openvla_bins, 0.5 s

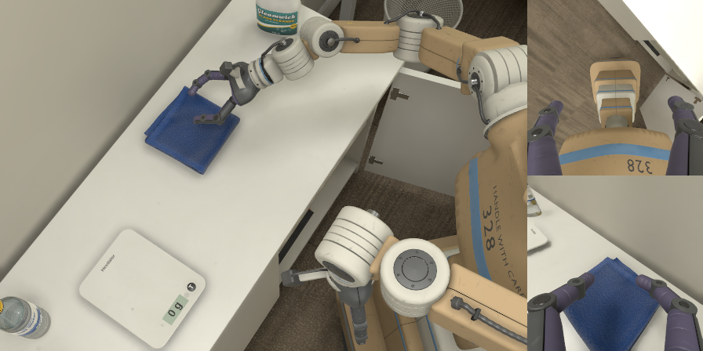R -142 -151 1307, -85 35 40, -20 -91 37, 51, tips 0 -34 146, 0 33 147. L 121 160 885, 10 35 93, -20 -91 37, 126, tips 0 75 146, 0 -74 147. Camera 1996, -3 -37 -93

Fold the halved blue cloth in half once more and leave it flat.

112 145 131 129 143 158 74 128 131 128 128 125 128 128 128 128 128 128 128 255 128 128 128 128 128 128
